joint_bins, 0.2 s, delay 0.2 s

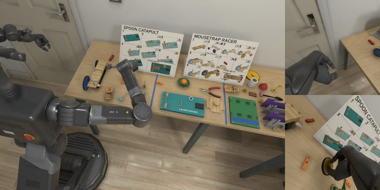R joints 55 76 -46 113 55 -66 33, 501 -396 80, 5 -13 -99, 100 4 5, 7, tips 15 31 124, 16 60 125, 7 45 63, -10 42 56, -22 42 51. L joints 122 58 -113 109 88 -47 62, 530 186 167, -6 -41 -91, -100 1 6, 5, tips 15 -32 125, 16 -61 126, 6 -43 74, -10 -40 66, -22 -39 59. Torso joints 217. Base. Camera -276 -606 1023, 55 9 -83, 19 -98 2

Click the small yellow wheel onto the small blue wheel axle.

123 128 131 119 153 150 120 0 128 128 128 128 128 128 128 128 128 128 128 128 128 128 128 125 102 123 118 124 134 148 14 128 128 128 128 128 128 128 128 128 128 128 128 128 128 128 125 128 128 128
